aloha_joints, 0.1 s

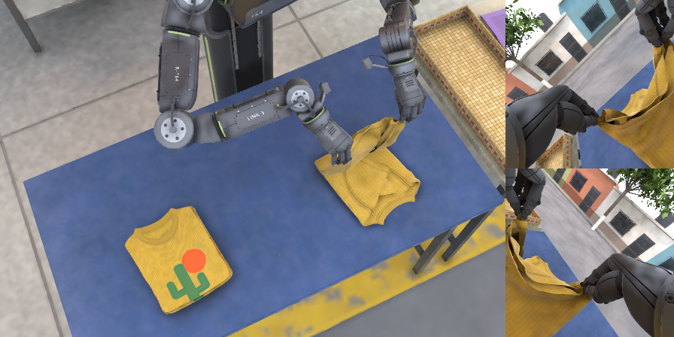R joints 51 39 -68 123 19 -74 62, 505 -58 982, 23 8 -97, 94 25 24, 0, tips 10 38 103, 18 41 105, 1 45 106, -10 38 102, -24 39 92. L joints 20 32 -29 127 16 -79 32, 501 131 982, 23 -7 -97, -95 20 -24, 0, tips 12 -39 104, 19 -44 106, 4 -43 106, -11 -39 102, -23 -40 92. Torso joints 779. Base. Camera 975 -553 2268, -39 20 -90, 53 85 -4
[0.348, 0.551, -0.511, 2.216, 0.284, -1.371, 0.565, 0.00, 0.012, -0.039, 0.104, 0.019, -0.044, 0.106, 0.004, -0.043, 0.106, -0.011, -0.039, 0.102, -0.023, -0.040, 0.092, 0.891, 0.677, -1.190, 2.138, 0.328, -1.297, 1.079, 0.00, 0.010, 0.038, 0.103, 0.018, 0.041, 0.105, 0.001, 0.045, 0.106, -0.010, 0.038, 0.102, -0.024, 0.039, 0.092, 0.779, 0.000, 0.000, 0.000]

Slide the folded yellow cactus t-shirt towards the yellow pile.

[0.351, 0.544, -0.515, 2.171, 0.275, -1.323, 0.553, 0.00, 0.019, -0.077, 0.075, 0.014, -0.017, 0.091, 0.004, -0.030, 0.098, -0.011, -0.038, 0.102, -0.023, -0.040, 0.092, 0.888, 0.670, -1.193, 2.093, 0.318, -1.254, 1.069, 0.00, 0.019, 0.075, 0.076, 0.014, 0.016, 0.090, 0.004, 0.031, 0.098, -0.010, 0.038, 0.102, -0.023, 0.039, 0.092, 0.780, 0.000, 0.000, 0.000]
